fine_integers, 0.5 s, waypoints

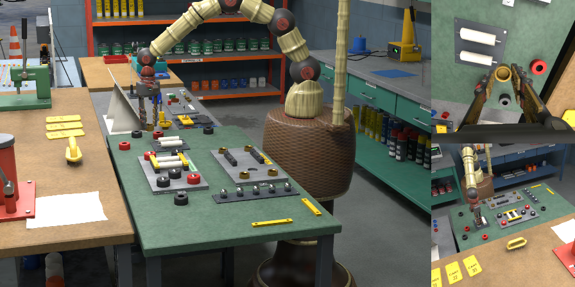R 661 -198 100, 0 -1 -100, 98 20 0, 36. Base. Camera 1176 2330 832, -29 -91 -31, -95 31 0
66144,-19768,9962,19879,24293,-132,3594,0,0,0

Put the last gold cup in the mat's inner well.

55284,-2918,9912,20964,23416,-146,2752,0,0,-1
